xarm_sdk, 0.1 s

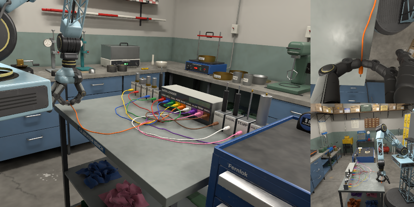R 458 296 888, -4 0 -100, -99 13 4, 0, tips 0 -14 158, 30 101 173, 0 7 160, -30 98 175. Base. Camera -106 -686 1242, 74 61 -29, 65 -76 6
arm.set_servo_cartesian([458.0, 295.9, 887.7, 177.6, -0.4, -97.6])
arm.set_gripper_position(0)
arm.move_thumb(0.0, -13.8, 157.9)
arm.move_index(30.3, 101.5, 173.0)
arm.move_middle(0.0, 7.5, 160.2)
arm.move_ring(-30.3, 98.5, 174.8)
base.move(0.0, 0.0, 0.0)

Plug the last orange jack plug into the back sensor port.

arm.set_servo_cartesian([478.0, 292.8, 906.5, 175.5, -0.4, -104.0])
arm.move_thumb(0.0, -10.8, 156.9)
arm.move_index(30.3, 100.9, 173.2)
arm.move_middle(0.0, 3.5, 158.2)
arm.move_ring(-30.3, 100.5, 173.8)
base.move(0.2, 0.0, 0.0)
